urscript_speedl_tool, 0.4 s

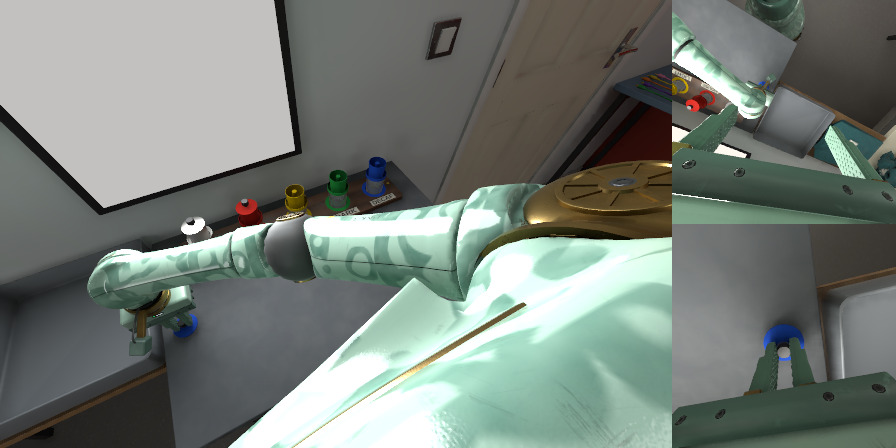R -333 604 201, -1 100 0, -89 0 -45, 16. L -342 161 89, 0 100 0, -75 0 -66, 110. Base. Head -41 52. Camera 631, 0 79 61, 100 0 0

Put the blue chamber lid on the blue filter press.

speedl(in_tool([-0.023, -0.082, -0.066, 0.00, 0.00, 0.00]), a=5) # right
rq_move(235) # right
speedl(in_tool([0.000, 0.000, 0.000, 0.00, 0.00, 0.00]), a=5) # left
rq_move(0) # left
set_base([0.000, 0.000, 0.000])
set_head([0.00, 0.00])
